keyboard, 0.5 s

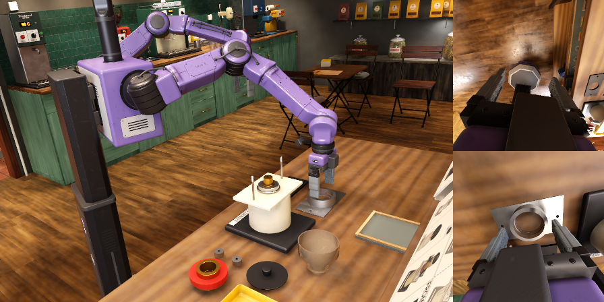R 257 577 1056, 0 100 0, -63 0 -78, 94. L 43 380 1589, 0 100 0, 53 0 -85, 94. Base. Camera 633, -3 38 93, 100 8 0

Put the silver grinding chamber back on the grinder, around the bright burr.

R> a1 f29
